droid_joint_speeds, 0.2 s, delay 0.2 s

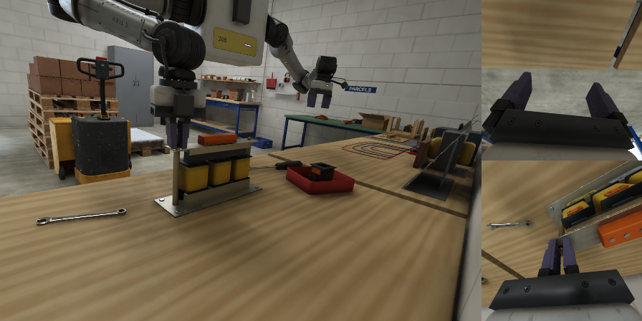R joints 60 59 -82 91 75 -73 39, 507 -402 144, 0 0 -100, 11 99 0, 9. L joints -25 58 13 144 60 -104 39, 249 373 228, 0 0 -100, 0 -100 0, 94. Torso joints 527. Base. Camera 962 -583 252, -77 58 -27, 58 81 10

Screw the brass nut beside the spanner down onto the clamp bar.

[-0.09, -0.01, 0.13, 0.00, -0.05, -0.06, 2.18, 1.00, 0.00, 0.00, 0.00, 0.00, 0.00, 0.00, 0.00, 0.00, 0.001, 0.000, 0.000, 0.00]
